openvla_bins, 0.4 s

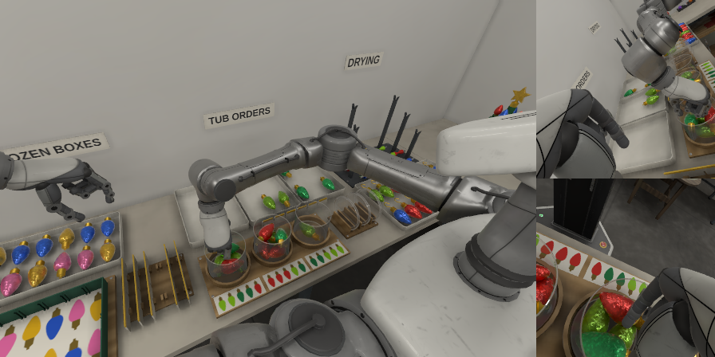R -126 192 711, -9 52 85, 20 84 -50, 27, tips 14 21 134, 16 79 135, 7 49 67, -12 46 60. L -365 59 515, 10 69 71, -65 58 -48, 28, tips 14 -21 134, 17 -81 136, 7 -47 80, -11 -44 71. Base. Camera 685, 2 -78 -62

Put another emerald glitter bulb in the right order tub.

130 107 106 102 132 123 69 128 128 128 128 128 128 128 127 135 129 126 135 128 128 128 128 128 128 68 128 128 128 128 128 128 128 128 128 128 128 128 128 128 128
